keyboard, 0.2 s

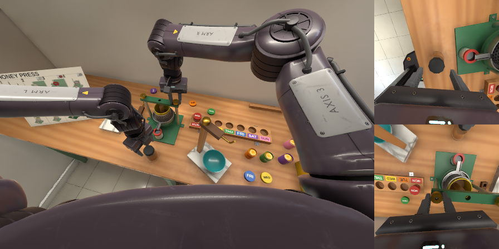R -55 442 420, 0 100 0, -100 0 7, 29. L -184 525 222, 0 100 0, 48 0 88, 69. Base. Camera 657, 0 84 54, 100 0 0

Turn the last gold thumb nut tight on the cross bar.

R> f1 e4 x29
